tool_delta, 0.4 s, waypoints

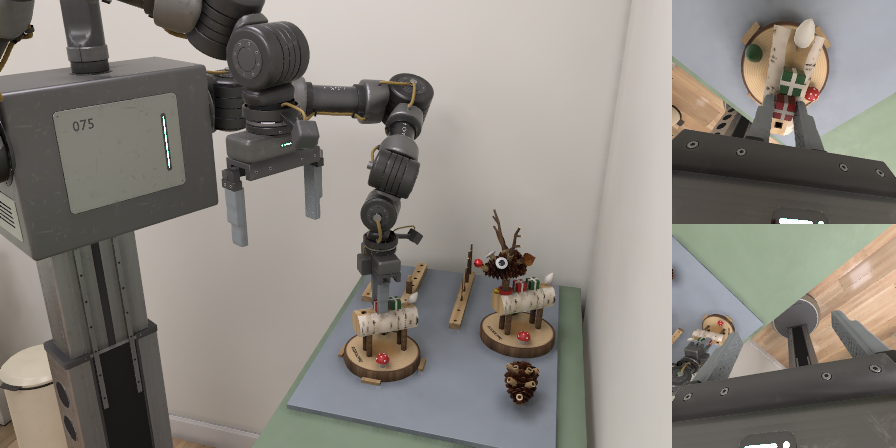R -80 309 756, 0 100 0, -71 0 -70, 110. L 79 660 1160, 0 100 0, 28 0 -96, 25. Base. Camera 1662, -1 38 92, 100 2 0

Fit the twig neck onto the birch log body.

R500500500 L500500491500500500509 B500500500
